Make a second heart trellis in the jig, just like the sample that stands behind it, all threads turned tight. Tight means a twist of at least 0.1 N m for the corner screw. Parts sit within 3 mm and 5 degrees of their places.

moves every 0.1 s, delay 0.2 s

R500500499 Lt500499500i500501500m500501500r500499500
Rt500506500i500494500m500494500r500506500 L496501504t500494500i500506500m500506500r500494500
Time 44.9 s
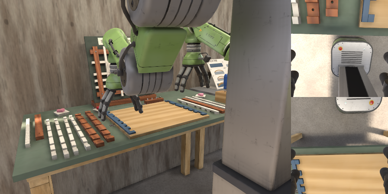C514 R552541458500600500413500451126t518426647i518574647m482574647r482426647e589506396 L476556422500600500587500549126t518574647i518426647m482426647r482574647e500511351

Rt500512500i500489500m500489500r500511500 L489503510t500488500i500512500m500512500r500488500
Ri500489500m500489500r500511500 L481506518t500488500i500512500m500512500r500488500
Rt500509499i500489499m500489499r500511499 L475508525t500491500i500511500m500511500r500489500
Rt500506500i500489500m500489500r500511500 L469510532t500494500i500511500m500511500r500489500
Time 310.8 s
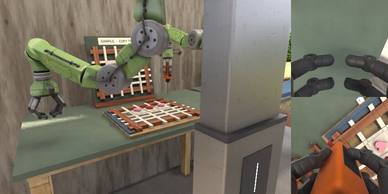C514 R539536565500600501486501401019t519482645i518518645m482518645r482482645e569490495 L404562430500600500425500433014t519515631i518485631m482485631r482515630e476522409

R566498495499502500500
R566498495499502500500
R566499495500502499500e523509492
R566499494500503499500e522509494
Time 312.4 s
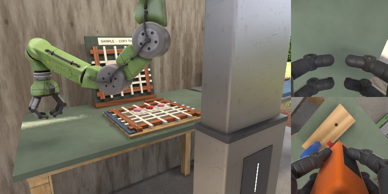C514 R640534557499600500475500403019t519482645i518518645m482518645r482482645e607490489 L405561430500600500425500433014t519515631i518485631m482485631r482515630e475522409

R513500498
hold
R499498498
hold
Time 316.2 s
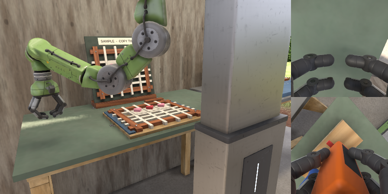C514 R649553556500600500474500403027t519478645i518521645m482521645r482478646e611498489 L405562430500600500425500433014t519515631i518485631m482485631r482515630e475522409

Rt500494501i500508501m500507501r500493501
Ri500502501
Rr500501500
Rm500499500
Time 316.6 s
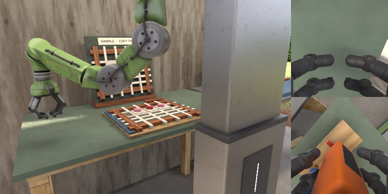C514 R649553556500600500474500403053t519465646i518535646m482535647r482465647e611498490 L405562430500600500425500433014t519515631i518485631m482485631r482515630e475522409

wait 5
R500497499
R500494499
R500489499
R500482499
R500475499
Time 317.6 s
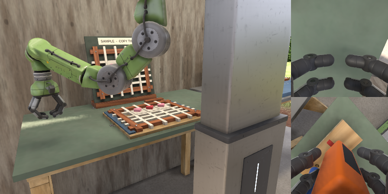C514 R648551556500600500474500403052t519466646i518534647m482534647r482466646e611498490 L405562430500600500425500433014t519515631i518485631m482485631r482515630e475522409

R500469499
R500467498
R500468499
R500471499
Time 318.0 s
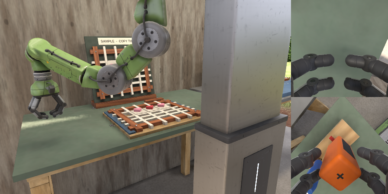C514 R648539556500600500474500403052t519466646i518534647m482534647r482466646e611492490 L405562430500600500425500433014t519515631i518485631m482485631r482515630e475522410

R500475499
R501482499
hold
R500497499
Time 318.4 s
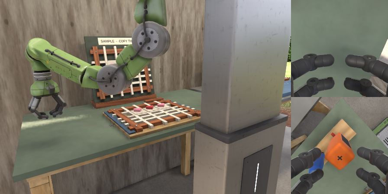C514 R648530556500600500474500403052t519466646i518534647m482534647r482466646e612487491 L405562430500600500425500433014t519515631i518485631m482485631r482515630e475522409

hold
R500499499
hold
hold
R500500499
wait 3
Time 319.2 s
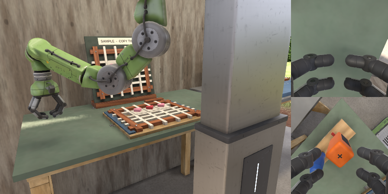C514 R648529556500600500474500403052t519466646i518534647m482534647r482466646e612485491 L405562430500600500425500433014t519515631i518485631m482485631r482515630e475522409

R503491500t500495500i500505500m500505500r500495500 L498492498t500505500i500495500m500495500r500505500
R507483501t500491500i500509500m500509500r500491500 L496484496t500510500i500490500m500489500r500511500
R512478503m500508500 L492479494t500515501i500485500m500484500r500516500
R518479504 L488479492t500516504i500482506m500482506r500518506
R525479507 L482479490t500515509i500481512m500485511r500515511
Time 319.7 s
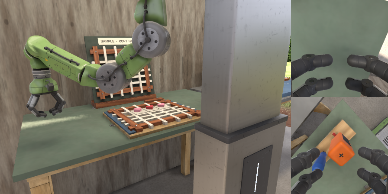C514 R650526557500600500474500403060t519462646i518538647m482538647r482462646e613483492 L404558429499600500425500433022t519519631i518481631m482482631r482518630e474521410

R528481508 L480481488t500513513i500489511m500487513r500513513
R519487505 L486487491i500492508m500491509r500509509
Li500497504
R501498498 Lt500503502
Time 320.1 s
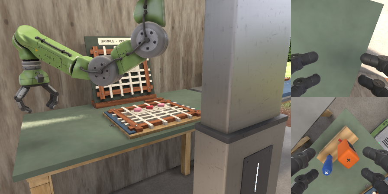C514 R660517560500600499474499403070t519457646i518543647m482542647r482457646e620474498 L396550425500600500425500433064t519540642i518460642m482460642r482540642e467513409

Lr500500501
Lt500500499
Lt500499499
L499500499
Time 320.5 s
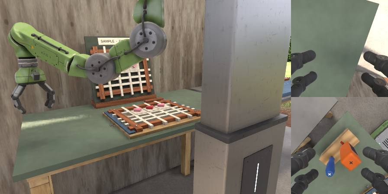C514 R661516560500600500474500403070t519457646i518543647m482542647r482457646e620474498 L396549425500600500425500433070t519544646i518457645m482457645r482543645e467513409

hold
hold
hold
hold
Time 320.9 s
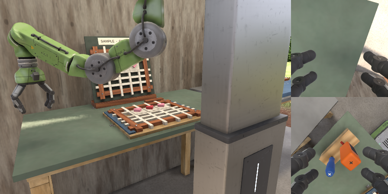C514 R661516560500600500474500403070t519457646i518543647m482542647r482457646e620474498 L396549425500600500425500433069t519543645i518457645m482457645r482543645e466513410

hold
L500500499
hold
hold
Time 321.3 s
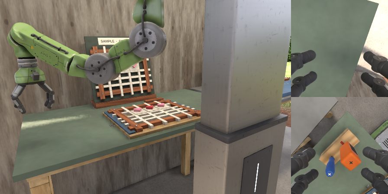C514 R661516560500600500474500403070t519457646i518543647m482542647r482457646e620474498 L396549425500600500425500433069t519543645i518457645m482457645r482543645e466513409

hold
hold
hold
hold
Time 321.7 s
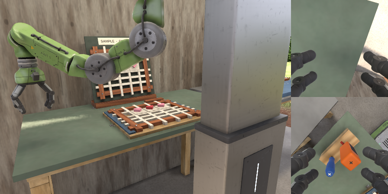C514 R661516560500600500474500403070t519457646i518543647m482542647r482457646e620474498 L396549425500600500425500433069t519543645i518457645m482457645r482543645e466513410

done
